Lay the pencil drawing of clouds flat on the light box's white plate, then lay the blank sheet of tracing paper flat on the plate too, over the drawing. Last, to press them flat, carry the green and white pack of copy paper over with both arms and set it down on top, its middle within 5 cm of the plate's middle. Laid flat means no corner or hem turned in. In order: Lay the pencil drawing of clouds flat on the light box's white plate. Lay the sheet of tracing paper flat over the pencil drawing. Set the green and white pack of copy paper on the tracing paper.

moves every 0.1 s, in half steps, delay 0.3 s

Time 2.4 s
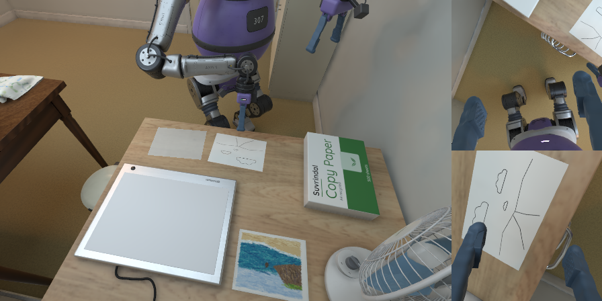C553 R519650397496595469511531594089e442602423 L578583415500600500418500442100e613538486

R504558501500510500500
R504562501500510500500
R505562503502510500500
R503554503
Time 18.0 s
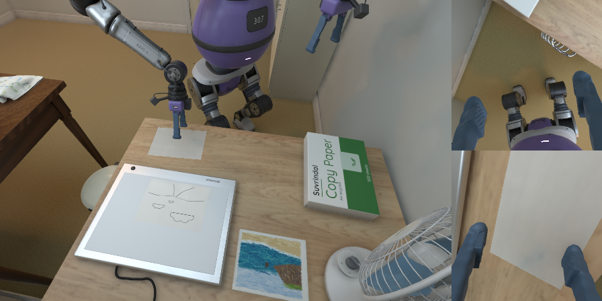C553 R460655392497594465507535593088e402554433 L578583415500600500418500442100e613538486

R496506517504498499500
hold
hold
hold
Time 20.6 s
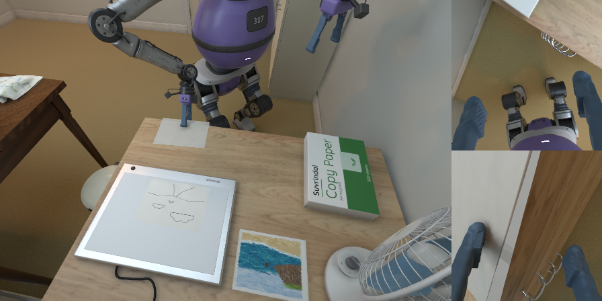C553 R461676421494580440508561579090e406578436 L578583415500600500418500442100e613538486

R498476484476500502460
R497482488476500502460
R498486490476500504476
R500486492478500503469
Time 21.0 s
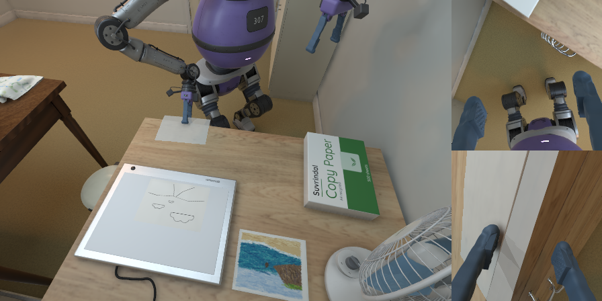C553 R461674421493568427507573567050e407585439 L578583415500600500418500442100e613538486

R500490490482500502500
R500490492486500501500
R499494494
R499496496
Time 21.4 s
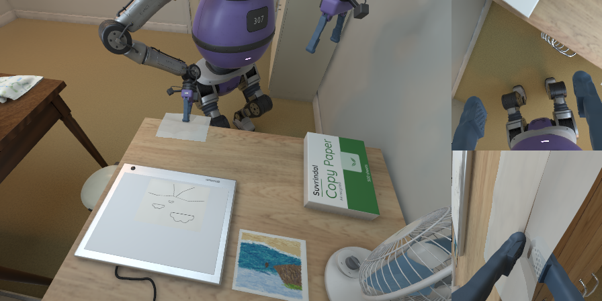C553 R461671419492554416505584554001e408589441 L578583415500600500418500442100e613538486

R499484494
R498466490
R498446482
R497428470
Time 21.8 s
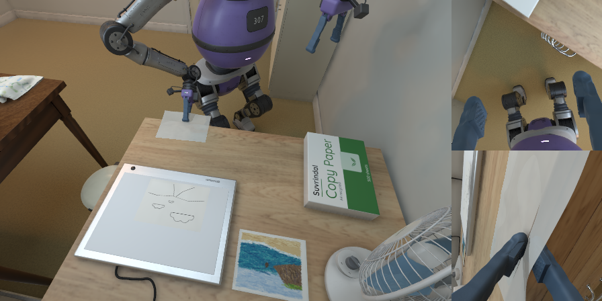C553 R461669418492550414505586550001e409591441 L578583415500600500418500442100e613538486

R493418456498500500500
R490416445
R488420437
R489424433498500500500
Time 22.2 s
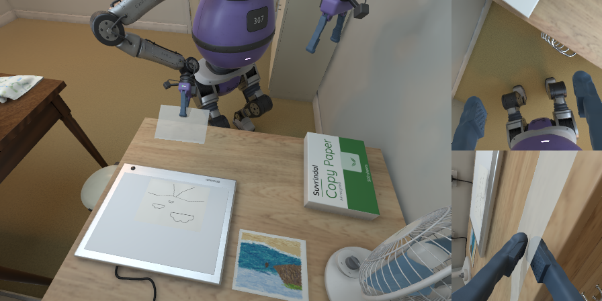C553 R460656413492550414505586550001e406581438 L578583415500600500418500442100e613538486

R488432429
R489440424
R488448420498500499500
R489454416
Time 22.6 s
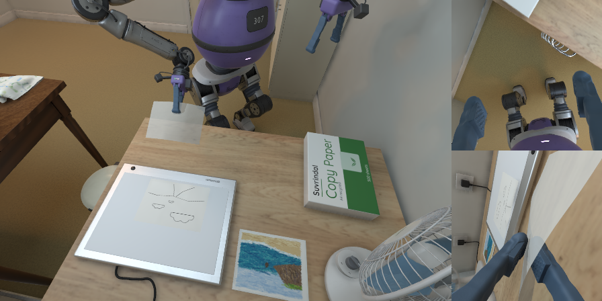C553 R457639399491550414505587549001e402562434 L578583415500600500418500442100e613538486

R493464413498500500500
R494474411498502500500
R498484408498502500500
R503494406
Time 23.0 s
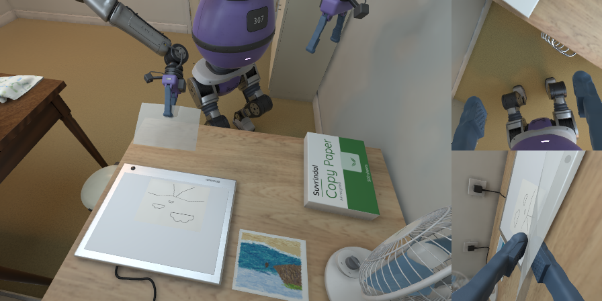C553 R455628381491549413505587549001e401547434 L578583415500600500418500442100e613538486

R503498404498502500500
R503500404
R505500404500502500500
R505500404500502500500
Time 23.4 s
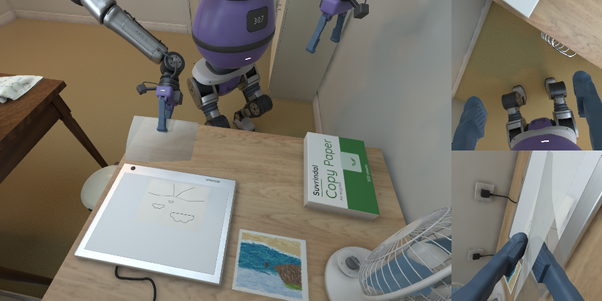C553 R455625360490548413506588548001e402548434 L578583415500600500418500442100e613538486

R503500404
R503500404500502500500
R505500404e540556471
R505502404498502500500e548552467
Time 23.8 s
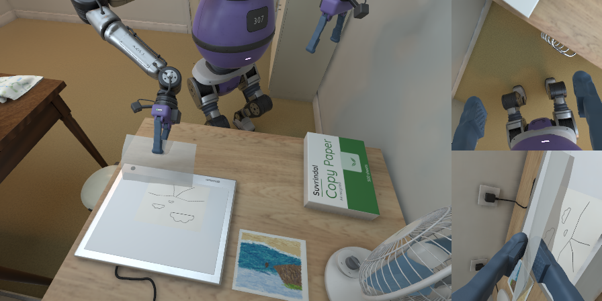C553 R456624339489548413506588547001e405560431 L578583415500600500418500442100e613538486

R505502404
R505502406498502500500
R505502412
R503502421500502502500
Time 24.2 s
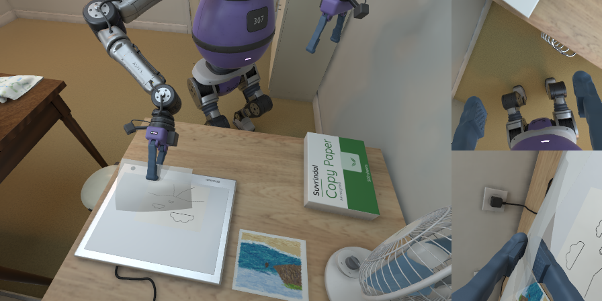C553 R456624317487548413507588547001e413572425 L578583415500600500418500442100e613538486

R502502435
R504502450
R504502468498502500500
R503502481
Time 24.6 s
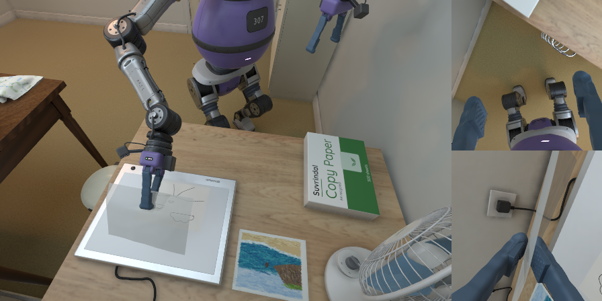C553 R457624298486548413508588547001e427580417 L578583415500600500418500442100e613538486

hold
hold
hold
hold
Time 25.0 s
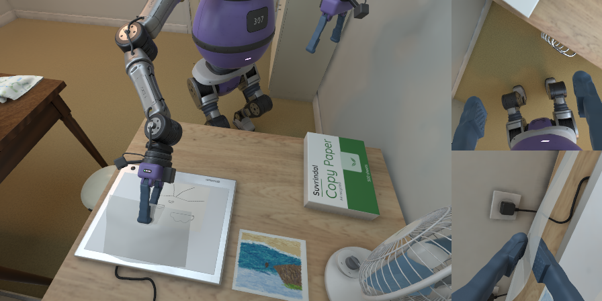C553 R457624292485547413508588546001e436582413 L578583415500600500418500442100e613538486

hold
R498502500
hold
hold
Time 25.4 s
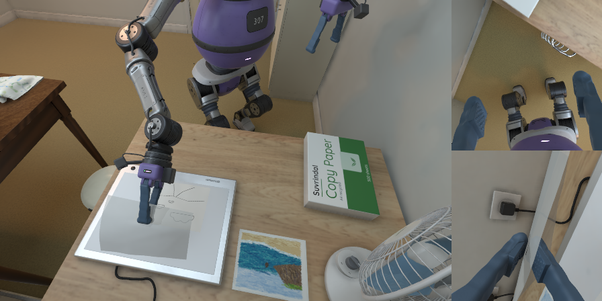C553 R457624292485547413508588546001e436582413 L578583415500600500418500442100e613538486

hold
hold
hold
hold
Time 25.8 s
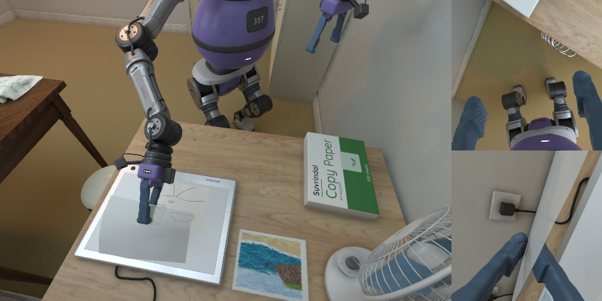C553 R457625292485547413508588546001e436582413 L578583415500600500418500442100e613538486

hold
hold
hold
hold
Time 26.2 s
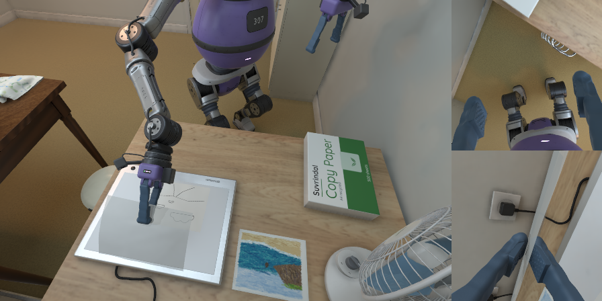C553 R457625292485547413508588546001e436582413 L578583415500600500418500442100e613538486

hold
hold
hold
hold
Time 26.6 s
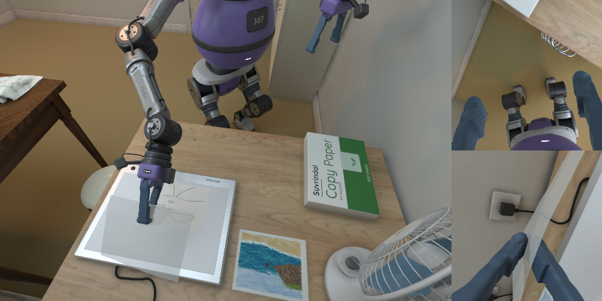C553 R457625292485547413508588546001e436582413 L578583415500600500418500442100e613538486

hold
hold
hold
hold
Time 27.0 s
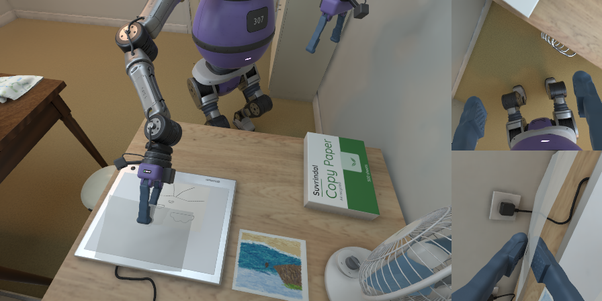C553 R457625292485547413508588546001e436582413 L578583415500600500418500442100e613538486

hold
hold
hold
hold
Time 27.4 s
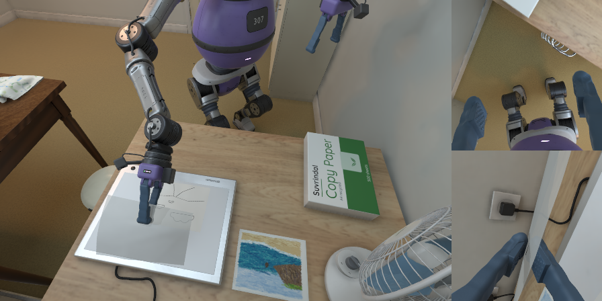C553 R457625292485547413508588546001e436582413 L578583415500600500418500442100e613538486

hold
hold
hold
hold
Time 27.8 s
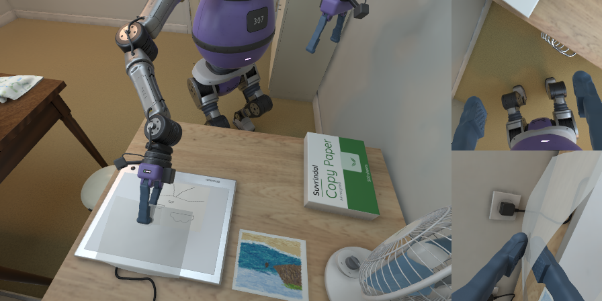C553 R457625292485547413508588546001e436582413 L578583415500600500418500442100e613538486

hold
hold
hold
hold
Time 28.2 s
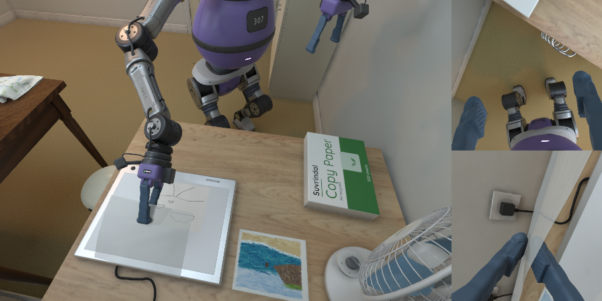C553 R457625292485547413508588546001e436582413 L578583415500600500418500442100e613538486

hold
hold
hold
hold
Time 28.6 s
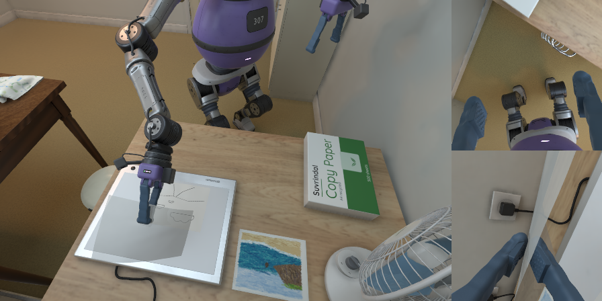C553 R457625292485547413508588546001e436582413 L578583415500600500418500442100e613538486

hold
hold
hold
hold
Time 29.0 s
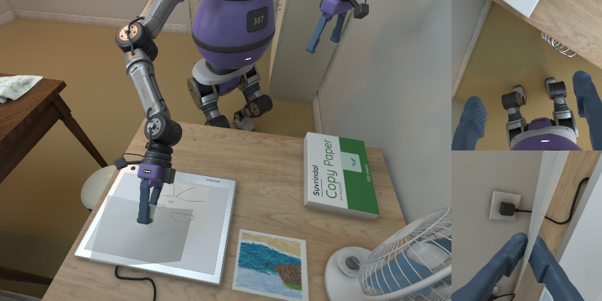C553 R457625292485547413508588546001e436582413 L578583415500600500418500442100e613538486

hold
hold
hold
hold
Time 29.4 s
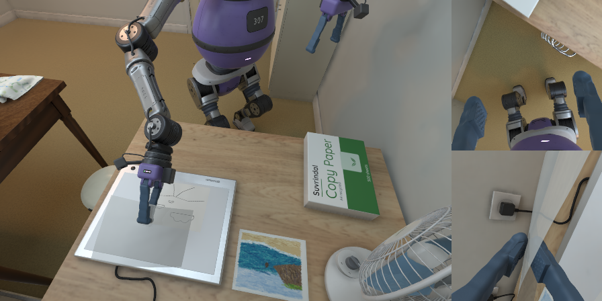C553 R457625292485547413508588546001e436582413 L578583415500600500418500442100e613538486

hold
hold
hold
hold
